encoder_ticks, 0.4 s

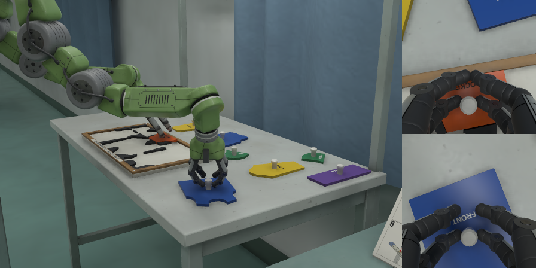R joints 45 4 29 59 61 -117 31, 443 -433 33, 22 30 -93, 81 -59 0, 17, tips 18 -17 146, 18 16 147, -18 16 147, -18 -17 147. L joints -22 -26 62 50 11 -65 121, 538 39 48, 51 -10 -85, -19 -98 0, 0, tips 18 8 146, 18 -5 146, -18 -16 146, -18 15 146. Torso joints 799. Base. Camera -160 -1426 491, 49 83 -27, 86 -51 -2
2563,2090,2377,2720,2739,719,2401,17,18,-17,146,18,16,147,-18,16,147,-18,-17,147,1799,1747,2759,2618,2173,1308,3423,0,18,8,146,18,-5,146,-18,-16,146,-18,15,146,799,0,0,2048

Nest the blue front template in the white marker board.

2563,2087,2378,2722,2740,718,2402,3,18,-10,146,18,8,147,-18,16,146,-18,-16,147,1800,1751,2754,2614,2172,1314,3421,0,18,6,145,18,-1,144,-18,-12,145,-18,11,145,799,0,0,2048
